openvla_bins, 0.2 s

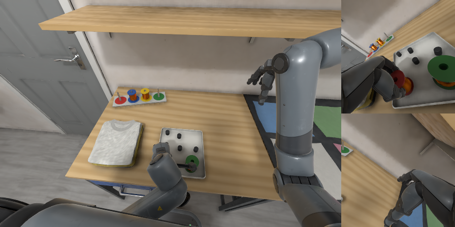R 325 -86 485, 0 66 75, 15 -74 65, 96, tips 17 -13 122, 29 106 123, 6 107 125, -18 107 121. L -22 198 561, 1 65 76, 20 74 -64, 34, tips 17 -21 123, 26 -73 125, 6 -71 124, -13 -40 60. Base. Head 9 49. Camera 1401, 0 -66 -75

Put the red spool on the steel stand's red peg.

128 128 128 128 128 128 255 128 128 128 128 128 128 128 128 128 128 128 128 128 128 128 128 128 128 52 127 130 129 128 127 129 128 127 129 128 127 127 128 128 128 128 128
